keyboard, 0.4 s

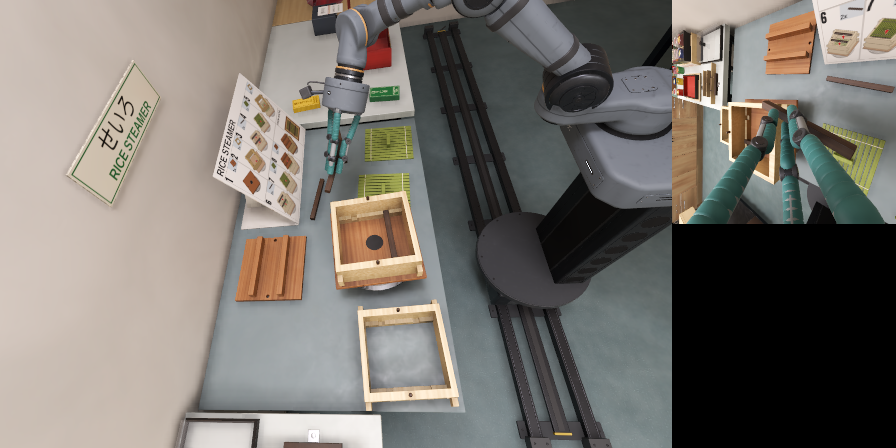R -100 583 514, -30 77 -56, -71 21 67, 17. Base. Camera 813, -13 85 51, 99 16 0

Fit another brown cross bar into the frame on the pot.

> d26 r6 s86 i6 q11 j5 x8
